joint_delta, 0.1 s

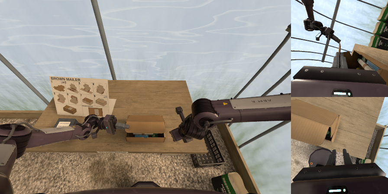R joints 95 49 -122 129 -59 -32 141, 388 -165 1029, 32 3 -95, 37 -93 9, 22. L joints 54 42 -115 64 45 74 0, 427 99 1017, -19 -98 4, -21 0 -98, 2. Torso joints 908. Base. Head 0 49. Camera 133 -1 1616, 65 0 -76, 0 -100 0

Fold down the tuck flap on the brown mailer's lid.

R513420542457432640462500 L516485450486545478417498 T501 B500500500
